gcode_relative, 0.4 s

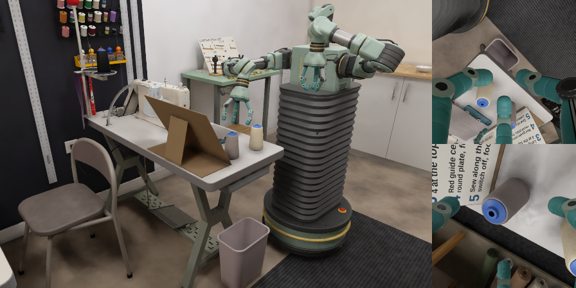R 623 -49 929, 37 14 -92, -92 17 -34, 106, tips 0 -61 147, 53 30 147, -53 30 147. L 383 171 1082, 0 0 -100, 18 98 0, 30, tips 0 24 146, 20 -11 146, -20 -11 147. Base. Camera 1580 923 1384, -60 -70 -39, -76 65 1

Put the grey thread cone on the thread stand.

T1 G91 G1 X17.8 Y7.5 Z-44.4 A0.0 B0.0 C0.0 S83.1
T1 M100 (thumb) 0.0 3.0 0.1
T1 M100 (index) -6.6 -4.1 0.0
T1 M100 (middle) 6.6 -4.1 0.0
T2 G91 G1 X0.0 Y0.5 Z-0.1 A0.0 B0.0 C0.0 S31.1
